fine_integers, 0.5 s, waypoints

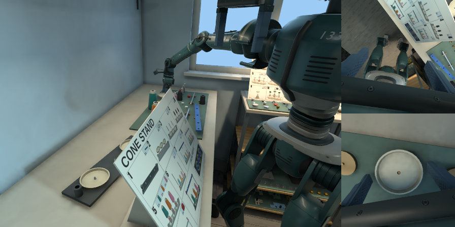R 171 -797 854, 15 -5 -99, -29 -96 0, 108. L 352 -9 1257, 0 0 -100, 0 -100 0, 110. Base. Camera 689 350 1295, -40 -81 -42, -90 43 3
17097,-79675,85371,30722,-4594,2425,10830,35218,-894,125711,31412,3,-3,11000,0,0,0

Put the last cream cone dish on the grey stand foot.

17146,-79625,85075,30708,-4592,2425,8130,35204,-878,125717,31412,5,-4,11000,-3,6,2
